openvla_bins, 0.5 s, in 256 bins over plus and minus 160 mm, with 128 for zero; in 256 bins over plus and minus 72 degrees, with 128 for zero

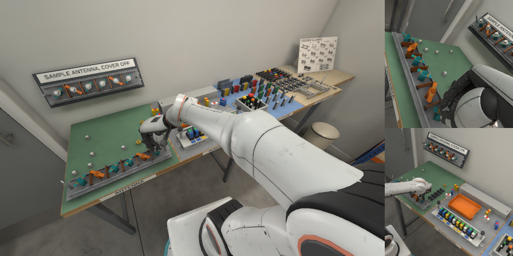R -170 87 655, -6 69 72, -91 -34 25, 4, tips 21 54 176, 33 79 178, 9 80 177, -14 61 80, -32 59 73. Base. Camera 611, 0 -70 -71

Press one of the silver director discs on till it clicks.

128 136 135 128 128 128 0 128 129 127 128 128 128 128 128 128 127 128 127 128 128 128 128 128 128
